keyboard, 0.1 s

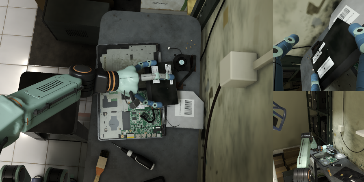R 82 809 197, 91 40 9, -39 92 -4, 120, tips 0 -52 152, 70 28 148, -72 30 147. Camera 899, 1 98 20, 100 -1 0

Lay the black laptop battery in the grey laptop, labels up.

> a17 w13 e1 x15
